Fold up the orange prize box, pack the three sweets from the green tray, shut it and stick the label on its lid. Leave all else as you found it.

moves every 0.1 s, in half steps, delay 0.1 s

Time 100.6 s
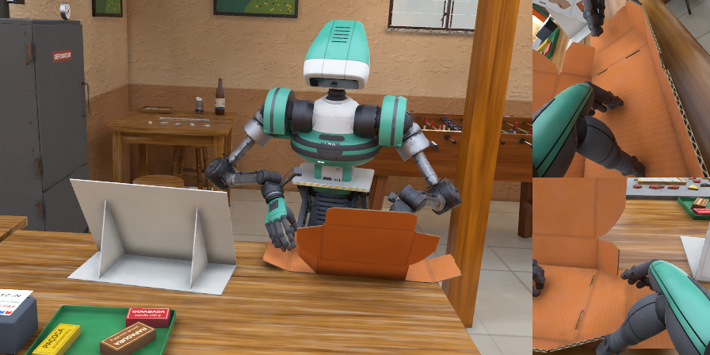C515 R529656657556581480470498405096t515488623i521604625m504604625r488605622l472603603e464635761 L585666645499600498599502517090t515507624i520404627m505401625r488399621l473403606e654636715

R502502483501500498500t501492496i500506497m500506498r500506498l500504497 Lt501489502m500502501
R502502483t501498499i500503499m500502500r500502499e501496487 Lt501488502
R504504482499500498500t501495496i500512495m500506497r500505497l500506496 Lt501486502i500501500m500503501
R502506485501500498500t501502500i500503498m500500499r499500500l499504498
R502504485501500498500t500495496i500509495m500505497r500505497l499508495 Lt501487502i501500500
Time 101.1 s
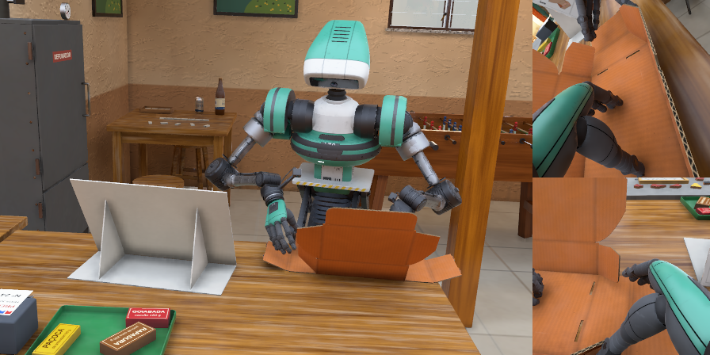C515 R529656653557580481470499405096t515478618i521611622m504611623r488611619l473606601e465634758 L585666645499600498599502517090t515507624i520404627m504401625r488399621l473403606e654636715

R504504484t500500499i500498500m500499501r500499501l499502498 Lt501488502i500498500
R506504482499498498500t501493494i500507495m500505497r500505497l500505496 Lt501490502m500502501
R504502484499496498500t501491494i500506495m500507495r500508495l500505496 Lt500491502i500498500
R503502489t499491494i500508494l500506495 Lt501492502i500498500
R500502494t500493495i500506495l500504496 Lt500493502m499501501
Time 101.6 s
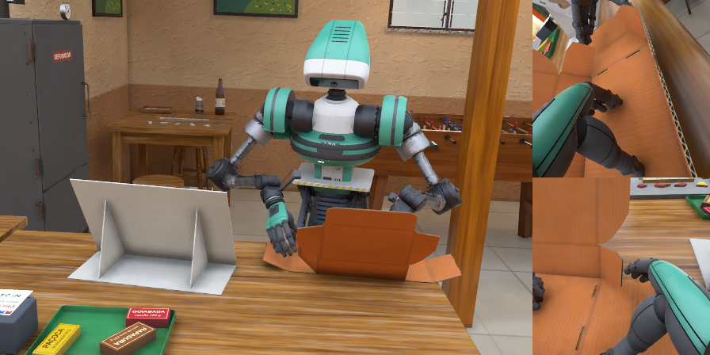C515 R530656650559579482472499404096t515471614i521615619m504617619r487618615l472612597e466634755 L585666645499600498599502517090t515507624i520402627m505400625r488399621l473402606e654636715

R499502496502500499500m500502499l499504496 Lt500492502
Ri500502499l499504497 Lm500502501
Rt500501501 Lt501491502m500502501
Rl499504497
hold
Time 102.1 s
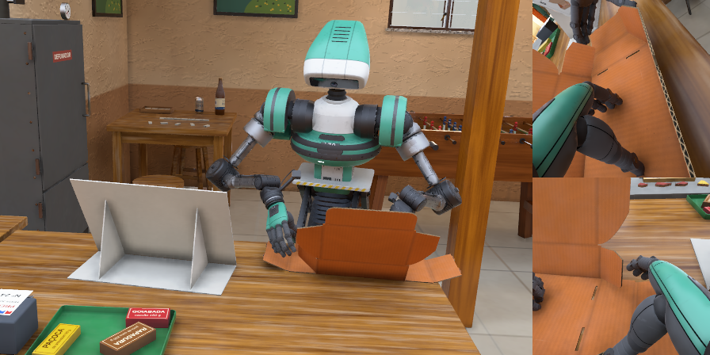C515 R530656650559579483472500404096t515467610i521620615m504620617r487621613l472616594e466634755 L585666645498600498599502517090t514506625i520402626m504401625r488399621l472402606e654636715

R501504496
R500504494t499500500
hold
hold
R511504489499486498500
R520504482499474496500t500498499i500499500m500499500r500497502l500498501
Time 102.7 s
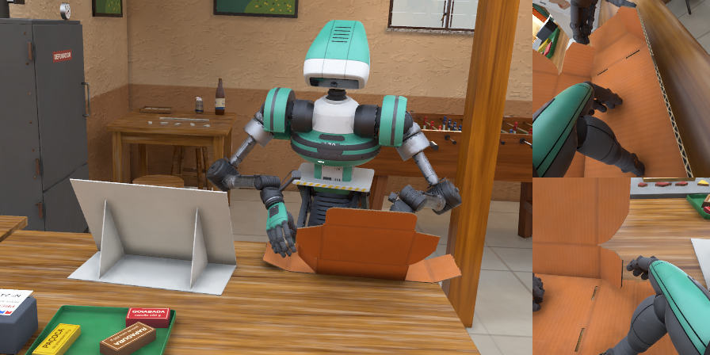C515 R530657649559579483472500404096t514467611i521620616m504620617r487621613l472616593e466634754 L585666645498600498599502517090t515506625i520402626m504401625r488399621l472402606e654636715

R523500484499476498500t501505504i500496502m500498501r500493504l500495504
R522498490498484501500t501506504
R521496492498490501500t501507504
R517496495501496502500t501505502m500499500r500498501
R515496496501498504500t501504502i500498501m500498501r500498502l499501499
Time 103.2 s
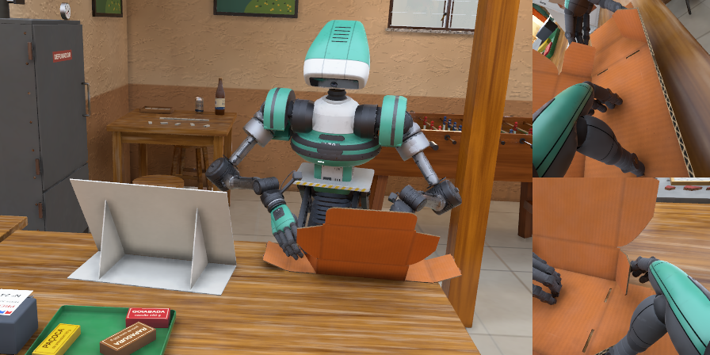C515 R536656647562578493490499401096t514472614i521616617m504618618r487615617l472609599e466632749 L585666645498600498599502517091t515506625i520401626m504401625r488399621l472402605e654636715

R515496496499500504500t501504502i500497502m500497502r500497502l499500500
R515494494499502504500t502504502i500496502m500497502
R519494495500502506500t502505502i500496502m500496502r500497502l499500500
R531498494500500508500t502505502i500496502m500496502r500497502
R544502492501500510500t502505503i501496503r500498501
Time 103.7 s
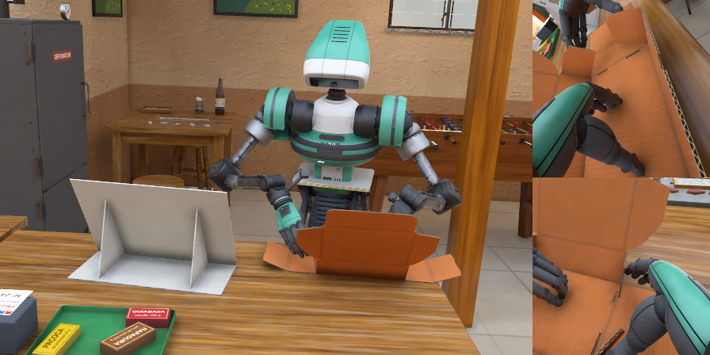C515 R540654647559580493490498401096t513478617i520612619m504615620r487611619l472606601e469632746 L585666645498600498599502517091t515507625i520401626m504401625r488399621l472401605e654636715

R552510492501500512500t502506503i501495503m500497502l500501499
R550518493502500514500t502507503i501494503m500496502r500503498l500505497
R540520493503502512500t502509503i501494502
R530518496502502508500t501507502i500496501m500497501l500504497
R522518496502500506500t501501501i500501500m500501500r500502499l500503497
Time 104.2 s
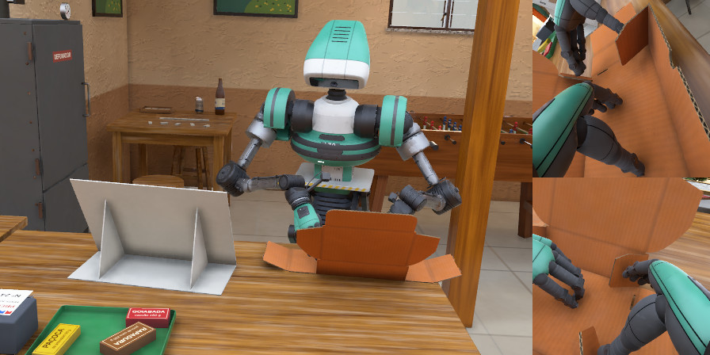C515 R551657646550586494491498400096t514488621i521606623m504609623r487612619l472607600e477634739 L585666645498600498599502517091t515506625i520401626m504401625r488399621l472401605e654636715

R519518495502500506500t501493498i500507497m500504498r500502499l500504497
R515518496502500506500t502486495i501513494m500510495r500506496l499507495
R514516496t501489496i501507497m500505498r500501499l499504497e508500492
R512516497501500504500t501489495i501511494m500507496r500506496l499506495e506498492
R512514497t500491495m500503498r500503498l500503497
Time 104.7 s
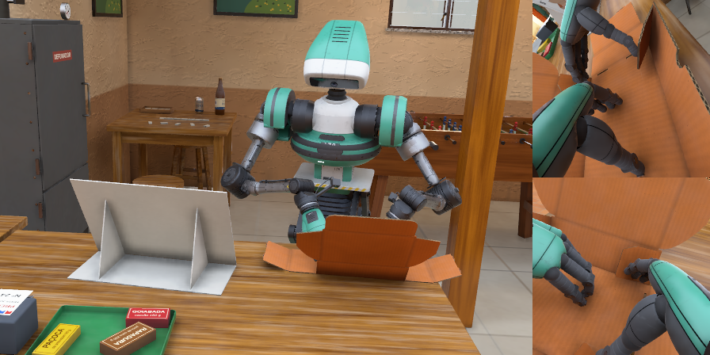C515 R555661646546589494491499400096t515480619i521614619m504616620r487616616l472612596e481635737 L585666645498600498599502517091t515506625i520401626m504401625r488399621l472401605e654636715

R511514495503500503500t502487490i500512490m500508494r500509494l499507494
R509514495t498489490i500510491m500507495r500507495l499506494
R505510497t498492490i500504496m500507495r500505496
Rt498496494i500499501m500503498r500503497
Rt500502501i500498502m500499500
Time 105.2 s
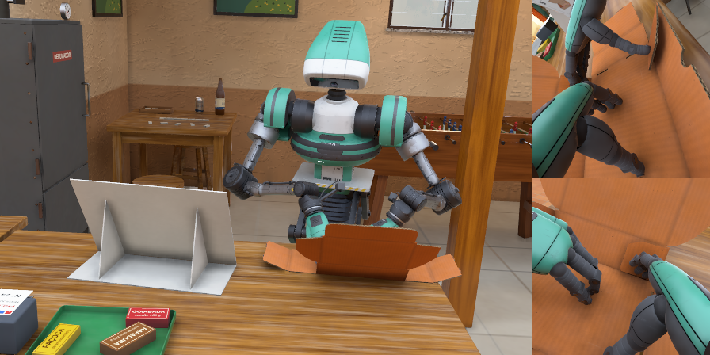C515 R558664645544590495491500400096t514465607i521628609m504625613r487624611l471620589e483635736 L585666645499600498599502517091t515506625i520401626m504401625r488399621l472401605e654636715

Rt502511509i499494503m500496502r500501499
Rt502519513i499490505m500493503
Rt502521512i499490504m500493502
Ri500494503m500496501
Rt500505503i500499501m500501500
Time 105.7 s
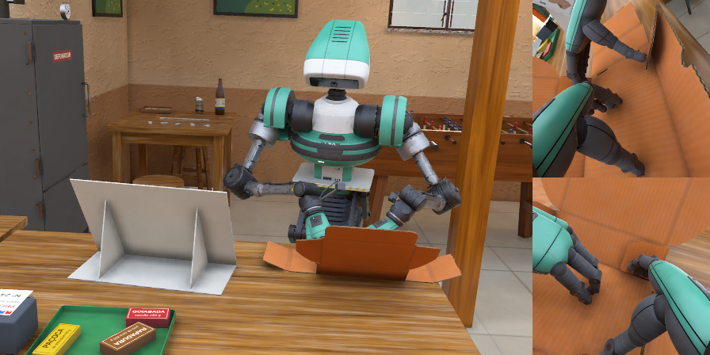C515 R558664645544590495491499400096t515481618i520617615m504619615r487625609l471621588e483635736 L585666645499600498599502517091t515506625i520401626m504401625r488399621l472401605e654636715

Rt500496499i500503499m500503499
Rt500491497i500504499m500504499
Rt500491496i500504499m500503499
Rt500491496i500503499m500503499
Rt500492496i500503499
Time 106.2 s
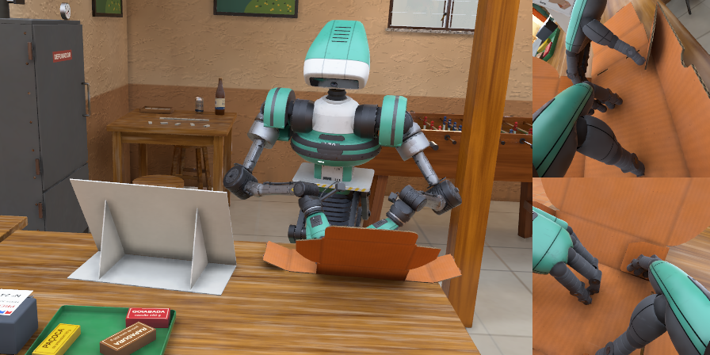C515 R558664645544590495491499400096t515481618i521619615m504621614r487625609l471621588e483635736 L585666645499600498599502517091t515506625i520401626m504401625r488399621l472401605e654636715

Rt500493496i500502498m500502499
Ri500502499
Rt500496498
Rt500497498i500501499
hold
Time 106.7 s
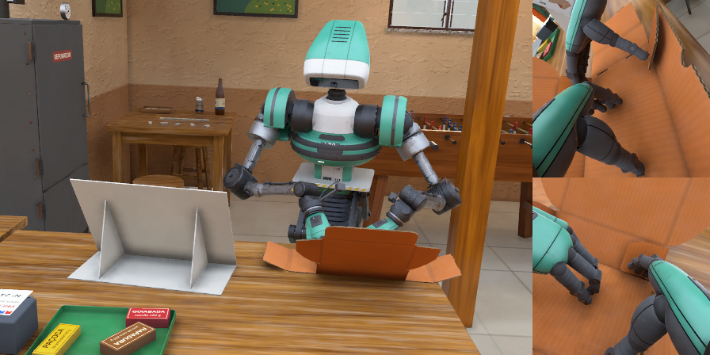C515 R558664645544590495491499400096t515473614i521623613m504624613r487625609l471621588e483635736 L585666645499600498599502517091t515506625i520401626m504401625r488399621l472401605e654636715

Rt500498499
Rt499501500i500498502m500498502r500498502l501498503
R495500497498500501500t500508504i500495504m500496503
R486498495494500502500t500517508i500490506m500490506r500495505l501495505
R478498496490500501500t501527510i500485506m500488505
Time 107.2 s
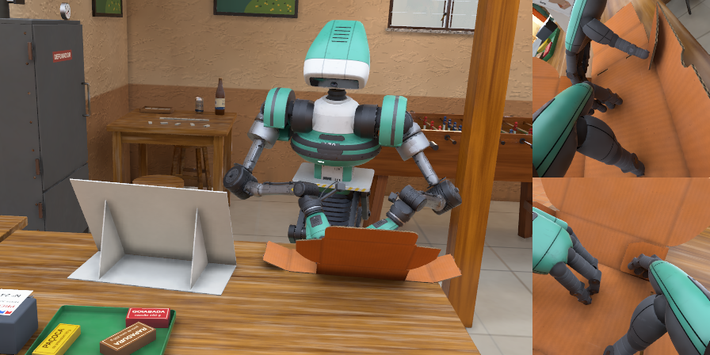C515 R557664645544590495491499400096t515473614i521621614m504622615r487623611l471619591e483635736 L585666645498600498599502517091t515506625i520401626m504401625r488399621l472401605e654636715

R474496495490500501500t501533509i500483505m500487504r500494505l500496504
R470494496494500502500t501527505
R462490498498500501500t501520502i500492503m500494502r500494504l500495504
R454486500498500501500t501512500i500494502m500496502
R451482503499500502500t499509500i500490505m500495503
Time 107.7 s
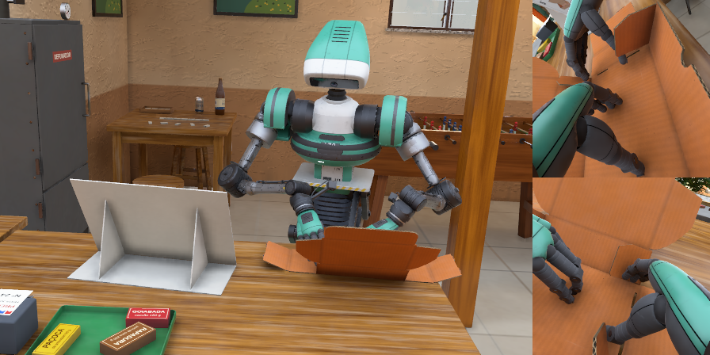C515 R549662645543590488491492401076t517512626i521601621m504606621r487616617l472612596e477635740 L585666645498600498599502517091t515506625i520401626m504400625r488399621l472401605e654636715

R453466502502502508500t499500500i500495503m500498502r500498500
R459444501503502512500t498482499i500505501m500503501r500498500l500499501
R469430500500496515500t499468496i500514497m500507500r500498501l500498501e471464479
R478422502498490517500t499474497i500503500m500498501r500489503l500495504
R476442504495482514500t500488499i500501501m500496502r500491503l500492505
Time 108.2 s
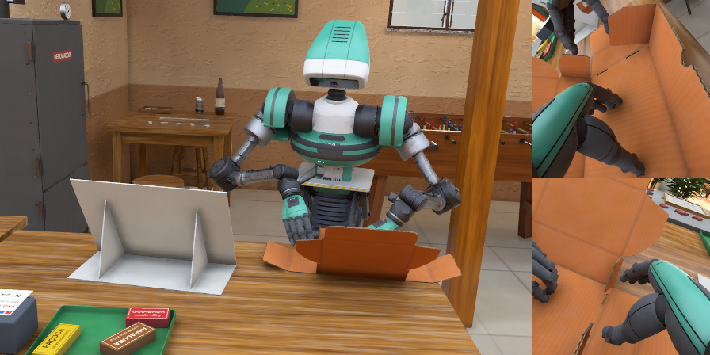C515 R538649646536593488492490401085t515504625i521601624m504606624r487612618l472609599e469629740 L585666645498600498599502517091t515506625i520401626m504401625r488399621l472401605e654636715

R472474505492472508500t500493499i500499501m500502500r500501500l500499501
R469496506491466505500t500499501m500500501r500501501l500498502
R467502507490466503500t500499500i500497501m500497501r500497501l500497502
R467506507490466503500t500498500i500498501m500498501r500498500l500499501
R467506507490466503500t500505501i500497500m500496500r500498500l500499501
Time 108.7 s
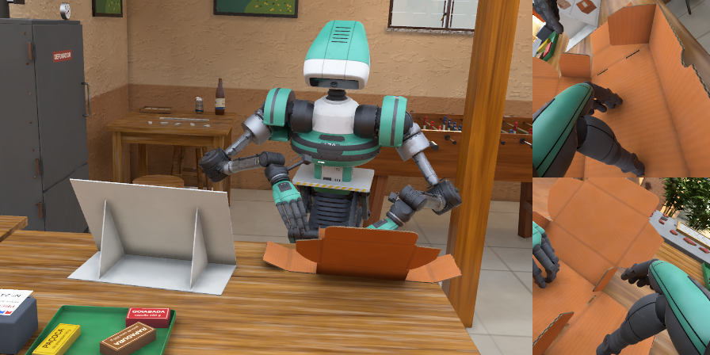C515 R530641649531594488518482403096t515488623i521602625m504604625r487606621l472603603e460622743 L585666645498600498599502517091t515506625i520401626m505401625r488399621l472401605e654636715

R469504508490466503500t500506501i500497500m500496500r500495500l500497501
R469504508490464503500t500508502i500497500l500496502
R467506507490464503500i500496500m500495500r500494500
R467504507488466503500i500496500m500496500r500495500l500498501
R469504506488466503500i501496500m500496500r500495500l501498501
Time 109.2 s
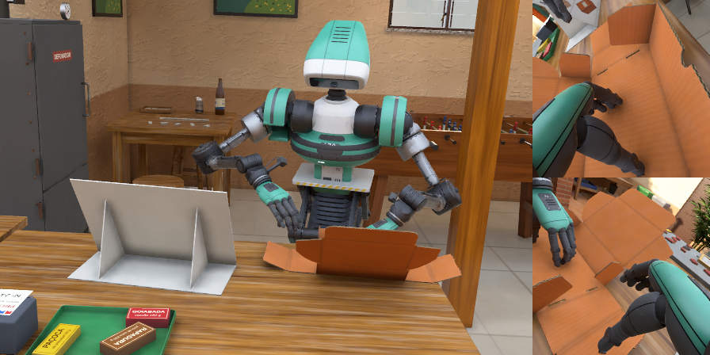C515 R521642652532594489548474416088t515495625i520597626m504598626r488599622l472599605e453617749 L585666645499600498599502517091t515506625i520401626m504400625r488399621l472401605e654636715

R469504506490466503500t500501499i501496500m500495500r500495500
R467506507490464503500t500506499i500496500m500495500r500495500
R469506508490464503500t500509500i500496500m500495500r500495500l500496502
R473510507488466501500t500509500i500496500m500495500r500495500l500492503
R476518504485468500500t500504500i500496500m500495500r500495500l500492503
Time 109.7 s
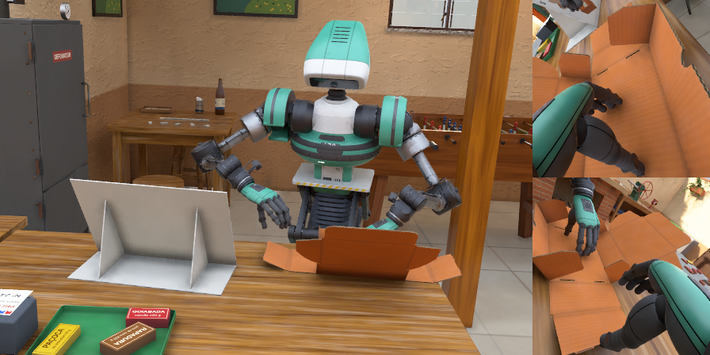C515 R512643655534594490573467440074t515502625i521590626m504591625r488591621l472596606e452617751 L585666645499600498599502517091t515506625i520401626m504401625r488399621l472401605e654636715

R482530503482470496500t500503500i500496500m500495500r500495500l500496501
R490542501480472493500t500503500i500496500m500495500r500496500l500495500
R494550500477472492500i500496500m500495500r500496500l500495500
R498556499478474489500t500504500i500495500m500495500r500496500l500495500
R497556497478474489500i500495500m500495500r500495500l500496500
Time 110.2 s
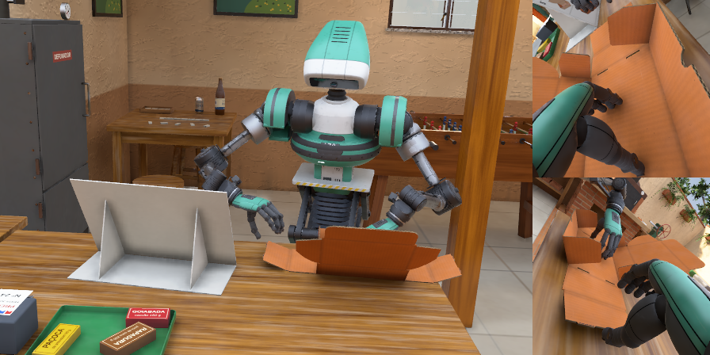C515 R508651656542589483584455469060t515508625i521584626m504583626r488584621l473585609e456622750 L585666645499600498599502517091t515506625i520401626m504401625r488399621l472401605e654636715

R497556497477474490500t500503500i500496500l500497500
R499540498484482494500t500503500
R501518498t500504500
Rt500504500i500496500m500498500
R501504496500500500500t501508499i500494499m500497499
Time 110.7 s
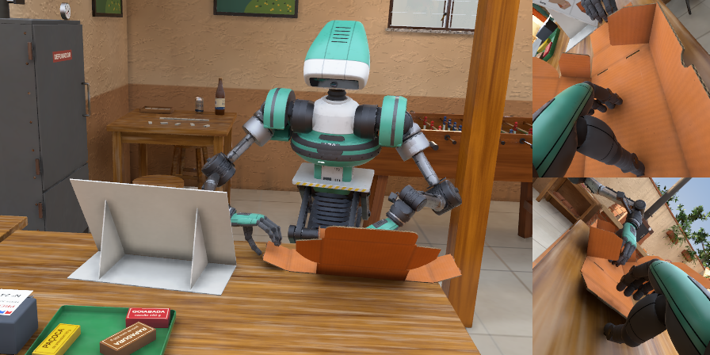C515 R508661656552583478583446492050t515514625i521579626m504578626r488579621l472581609e463628747 L585666645499600498599502517091t515506625i520401626m504401625r488399621l472401605e654636715

Rt501500500i500500499m499500500
Rt500501500i500499500m500499500r500499500l500498500
R520496497501500504500t500501500i500499500r500497500l500496500e494494502
R545490498502500508500t499500500i500501501l500498500
R547480498502502516500t500504500i500497500m500496500r500495500l500495500
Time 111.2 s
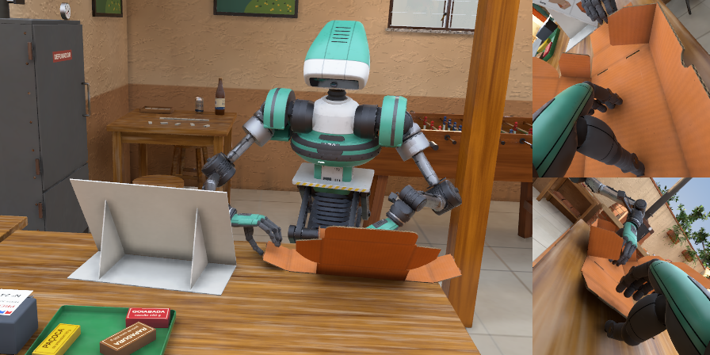C515 R510662656551583478584446492043t515518624i521575625m504576625r488578621l472579609e462628747 L585666645499600498599502517091t515506625i520401626m504401625r488399621l472401605e654636715

R536474496502502524500t500504500i500498500m500498500r500493500l500494500
R528476495501500529500t501510498i500495499m500498499
R528484495504500530500t501513497i500495499m500498499r500497500
R526490495504500530500
R525494493503500528500t501509499i500496500
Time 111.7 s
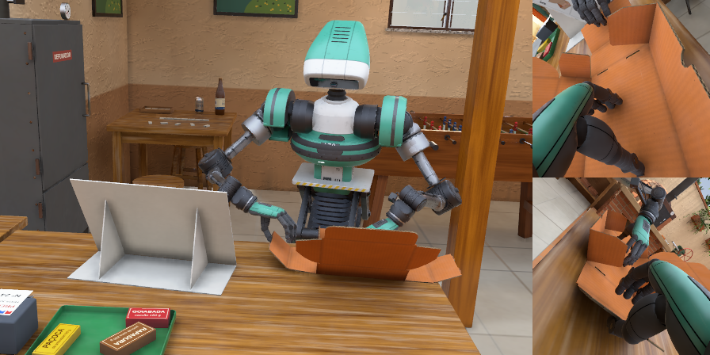C515 R519656656531593479594467491032t515525623i521571625m504573625r488570621l472573609e460623744 L585666645499600498599502517091t515506625i520401626m504401625r488399621l472401605e654636715

R523498494503500526500t500504500i500498500
R521500494503500526500t500504499
R519502495503500526500t500503499
R517504495502500524500t500504499
R514504496501500518500t500503499
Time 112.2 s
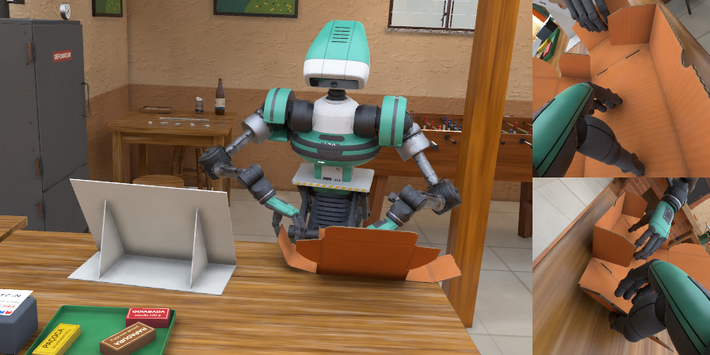C515 R523656655506598482599492490025t516530623i521567624m504572624r488570621l472572609e461619737 L585666645499600498599502517091t515506625i520401626m504401625r488399621l472401605e654636715

R508502498501500510500t500504499
R501500498502500506500t501503499
Rt501506499i500499500m500499500
R499502496501500502500
Rt501510498i500494499m500495500r500495500l500495500
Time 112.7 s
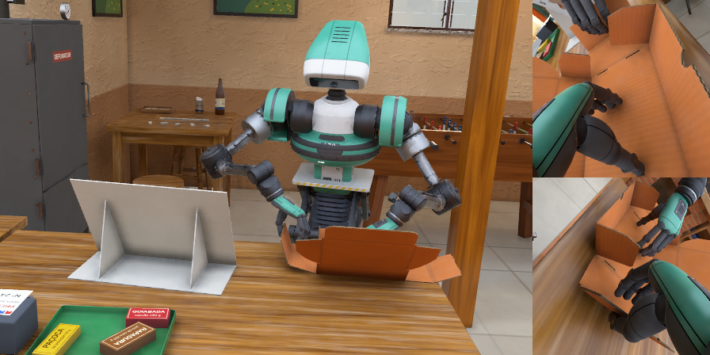C515 R524656655496598483599503490025t516530622i521567624m504572624r488570621l472572609e462617734 L585666645499600498599502517091t515506625i520401626m505401625r488399621l472401605e654636715

R512486497501500504500t501510498m500494500
R526462495502500508500t501510498i500495499r500495500l500495500e506478476
R538450494502498508500t501509497i500496499m500496499r500496500l500496500
R544450492502498506500t501509498i500496500m500496500r500496500l500496500
R548456493502500506500m500497500
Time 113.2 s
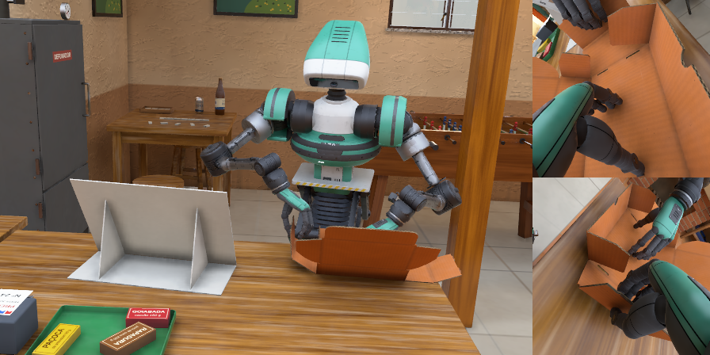C515 R528649654491598483599508490011t516537622i521561623m504565624r488564621l472567609e463613730 L585666645498600498599502517091t515506625i520401626m504401625r488399621l472401605e654636715

R552462492502500508500i500498500m500497500r500497500l500497500
R558470493502500508500t501506498i500497499m500497499r500497500l500497500
R560478490501500510500t500506498i500497499m500497499r500497500l500496500
R563486489502500514500r500497500
R563494489502500516500i500496499m500498500
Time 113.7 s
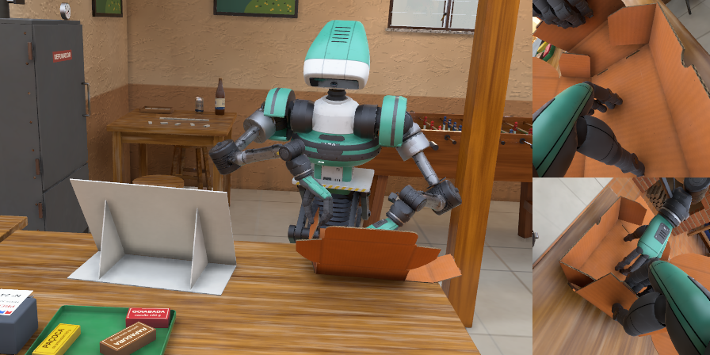C515 R542640653483597484598515490001t516542621i521557623m504560623r488559622l472561609e472609720 L585666645499600498599502517091t515506625i520401626m504401625r488399621l472401605e654636715

R521498494499500504500
R459500503497500488500t500506498
R429504505499500480500m500499500r500498500
R435510503499500480500t500505499i499497500
R463510500499500488500t500503499
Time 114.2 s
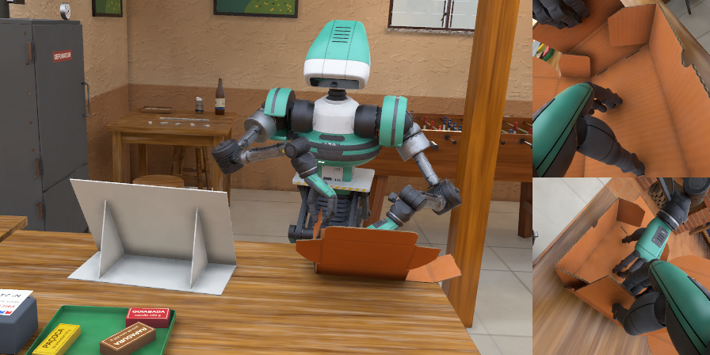C515 R542639653485597484599514490000t516542621i521557623m504558623r488558622l472560609e472609720 L585666645499600498599502517091t515506625i520401626m504401625r488399621l472401605e654636715

R487508497501500496500t500502500i500498500r500498499
Rt500501500m500500501
Rt500499501i501500500r500499500
Rt500499501m500501501r500501500 Li500501501m500505501r500503500l500501500
R491504498499500496500 L502504501t501485502i500504501m500506501
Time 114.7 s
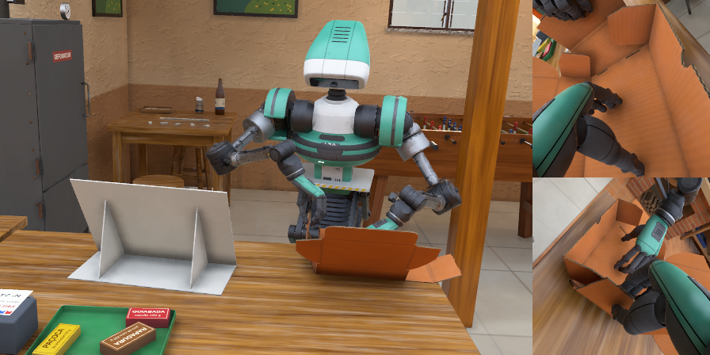C515 R537640654490598483599508490002t516540622i521556624m504558624r488556621l472560609e468611724 L585666645499600498599502517091t514506625i520401626m504401625r488399621l472401605e654636715

R481504499500500492500t500502499m500499499r500499500 L502480501t501481502i500505501m500507500r500505500l500502501
R477498500499500490500t500501499m500500499r500501500l500501500 L502456501m500506500
R484488502499500490500t500502499i499499500m500499499r500499500l500499500 L502440501501502502500t500491500i500501500m500503500r500504500l499500500e498492486
R490466503499500490500t500501500i499500500m500501500r500501500l500501500 L507442502t500495499i500500499m500503500r500503500l500501501
R494440502499500490500t500499500i500502500m500502500r500502500l500502500e489478497 L509448502500502500500t500513498i501489497r500503500l500503501
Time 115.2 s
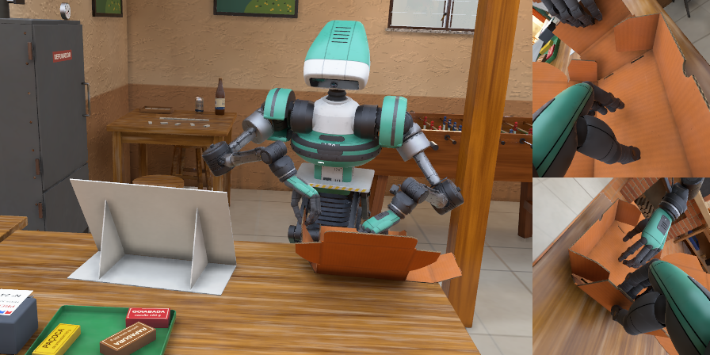C515 R533639654497598483600501490003t516540622i521557624m504558624r488557622l472560609e465612728 L585658645498600499599502516064t515488627i520410628m504408625r488405621l472404607e655635713

R506450500502510493500t500490500i500509500m500509501r500509500l499510500 L512452499500504500500t500511498i501493497m500503500r500505500
R518482499505526497500t500485501i500513500m500509501r500512500l499511500 L514456498502504499500t500507498i501497497m500503500r500505500l500504501
R529504500508534498500t499485501i500510501m500508501l500509500 L516460500502504499500t500501499m500505500r500505500l500503501
R531508500508534498500t499492501r500506500l501504500 L518462499500506500500t500497500i500507499m500505500r500505500l499502500
R529508500507534496500r500502500 L519466495499506498500t500495500i500510500m500505500r500505500l499501499
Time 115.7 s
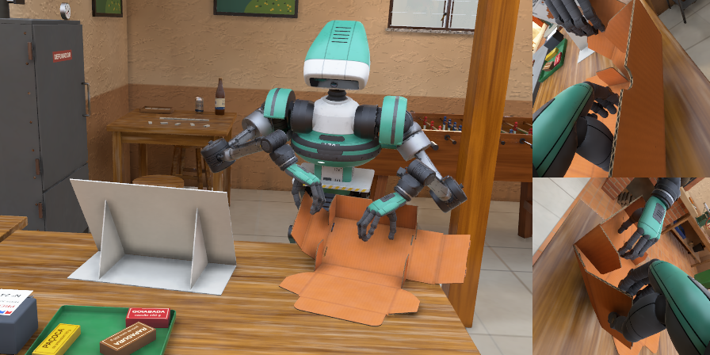C515 R536631654500599486597496475026t516527624i521569625m504567625r488568622l472570609e464610727 L589645645498600500599502513070t515495624i521408626m504412625r488412621l473413610e656631709

R529506500507534496500 L521472492499506498500i500505500m500504500r500505500l499500499
R529508500508534498500m500501500 L520476489498508499500t500496500i500504500m500505500r500505500l499498499
R530508502506536498500 L521480484495510497500t500496500i500504500m500505500r499505500l499498498
R528508505503536497500 L521484478495512497500t500496500m500505500r499505500l499492498
R529510507503536495500t500501500 L520488474495512497500t500495500i500505500m500505500r500505500
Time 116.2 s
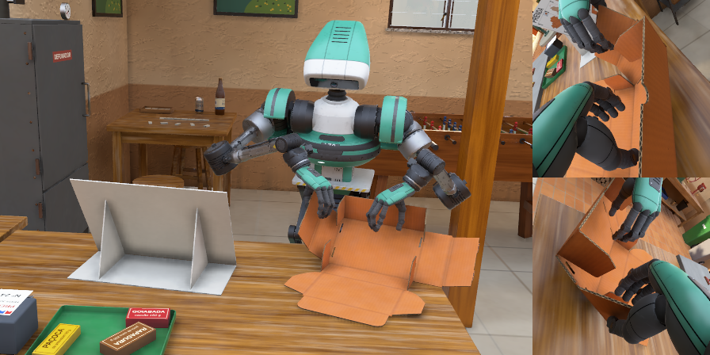C515 R544633654499600493583497444031t515524624i521570625m504569625r488570622l473572609e467612725 L594637643499600497600501506057t515490625i521417626m504420625r488419621l473416611e657627705

R527512509503534495500t500501501 L519494470493512496500t500496500i500505500m500505500r500505500
R526514514501534496500 L520498468490514494500t500495500i500505500m500505500r500505500
R527514517499536496500 L520502466490516494500t500496500i500506500m500505500r500505500
R527516524497536497500 L521502463490516494500t500495500i500506500m499505500r500505500
R526516528493534496500 L519504462490516494500t500491500i500506500m499505500r500505500
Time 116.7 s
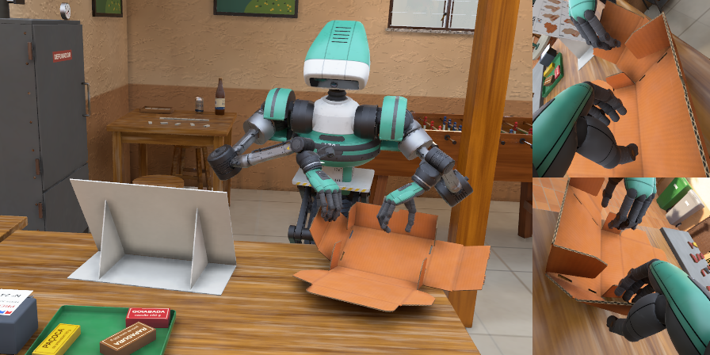C515 R552636657501600495560495420030t515524625i521570625m504569625r488570622l473572609e470616725 L600636634502599490600497493042t515483624i521425626m505428625r487427621l472409609e656623700

R525518533489534497500 L519504462488514495500t500496500i500506500
R524520535488534495500e515524510 L514502474493510496500t500496500m500502500
R524520537488532495500
R525518539486532495500t500501499 Lt500494499i500503499m500502500
R525520539486532495500t500500499 Lt500498500i500500499m501500500l500503500
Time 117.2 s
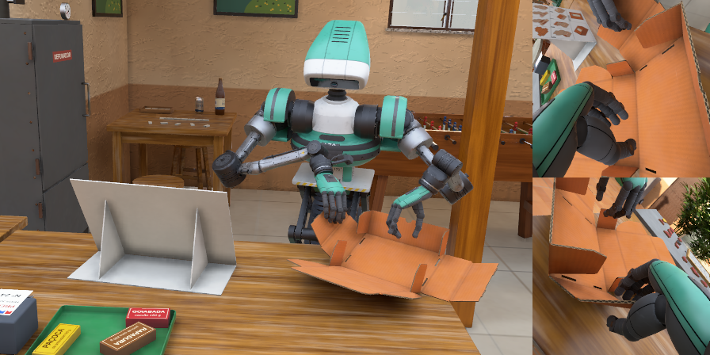C515 R558641666502599485531485406030t515524625i521570625m504569625r488570622l473572609e474623728 L604636626504598483598493483029t515477625i521433626m504433625r487432621l472409609e655620696

R525520539487532497500 Lt500496499i500502499m500501500l500509500
R525520539487534497500 Lt499500500i500499500m500499500l500519500
R524520537487534497500 Li500499501
R524518537487532497500 Ll500510500
R517512526491522496500e535516499
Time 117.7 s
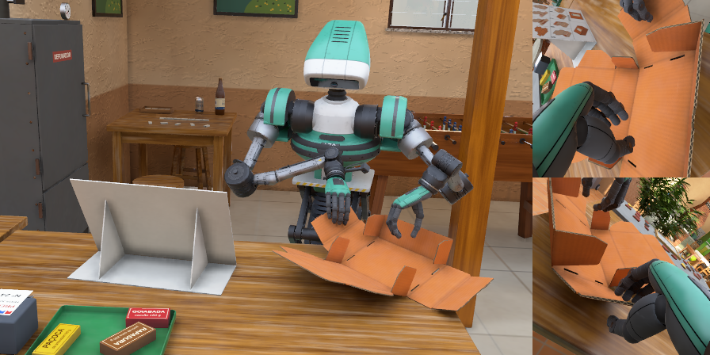C515 R565646676499596472501472404030t515524624i521570625m504569625r488570622l473572609e485632730 L604637626505598483598493483025t515473624i521433625m504433625r487432621l472427609e655620696

R507506511496510499500 Lt500501500
hold
R498500501r500499500
Rt501499500i500499500l500499500 L500498500
R498498501501492498500t500502500l500495500 L501470504500498500500
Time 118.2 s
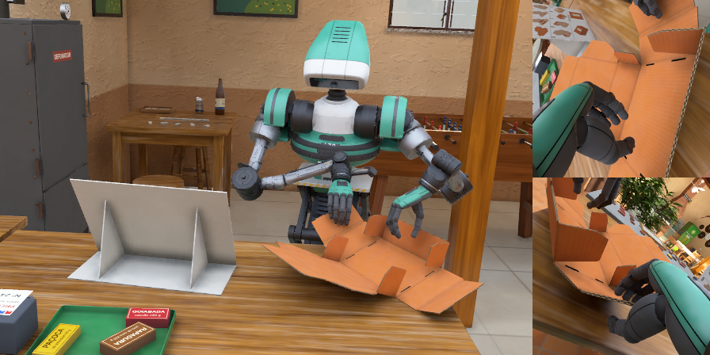C515 R567648679497594467491467406030t515524624i521570625m504569625r488570622l473572609e489634730 L604637626505598483598493483026t515474624i521433626m504433625r487432621l472430609e655620696

R497498497500482494500t501516496i500492498m500497499r500497499 L500434508501496502500t500501500i500499500m500498500r500499500l500499500
R495498497500478492500t503530491i499485496m500493498r500496499 L498430517503492503500t500504500i500496500m500496500r500496500l500496500
R495496497500476492500t504535485i499481494m500490497r500495499l500498500 L497456526507488502500t500501500i500499500m500499500r500499500l500499500e521480503
R497496497499476490500t499491504i500503502m500500502r500498501l500497500 L498480530509486504500t501506500i500494500m500494500r500494500l501494500e528486513
R497498497499476490500t499487505i500504502m500503502r500501501l500497500 L500490529510484506500t501501500i500499500m500499500r500499500l501499500
